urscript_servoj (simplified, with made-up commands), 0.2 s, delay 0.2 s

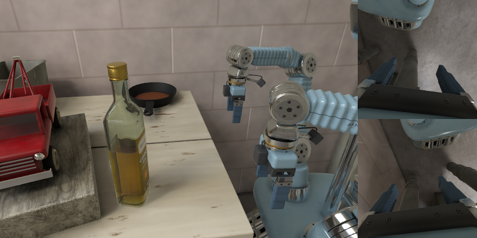R joints -19 -10 7 102 -17 97 25, 320 -203 709, 0 0 -100, 0 100 0, 94. L joints 15 -13 34 101 -12 96 18, 321 203 714, 0 0 -100, 0 100 0, 94. Torso joints 100. Camera 539 636 1132, -1 -88 -47, -100 1 -1
right: servoj([-0.3330, -0.1807, 0.1208, 1.7847, -0.2942, 1.6881, 0.4379])
right: rq_move(0)
left: servoj([0.2552, -0.2223, 0.5919, 1.7675, -0.2094, 1.6696, 0.3091])
left: rq_move(0)
set_torso([0.100])

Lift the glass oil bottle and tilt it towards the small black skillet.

right: servoj([-0.3309, -0.1823, 0.1187, 1.7922, -0.2943, 1.6821, 0.4356])
left: servoj([0.2537, -0.2249, 0.5888, 1.7763, -0.2084, 1.6639, 0.3086])
set_torso([0.110])
